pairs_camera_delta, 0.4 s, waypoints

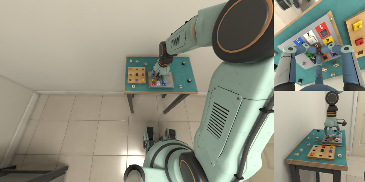R 147 -90 705, 0 42 91, -49 -79 37, 15, tips 0 -17 132, 14 5 132, -14 6 132. Base. Camera 1429, 0 -41 -91

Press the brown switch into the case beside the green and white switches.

position x=+0 y=+0 z=-2 rotation rx=-0.2 ry=-0.1 rz=+0.0 grip=+2 thumb thumb_x=+0 thumb_y=-2 thumb_z=+0 index index_x=+2 index_y=+1 index_z=+0 middle middle_x=-2 middle_y=+1 middle_z=+0 | base forward=+0 left=+0 turn_left=+0.0
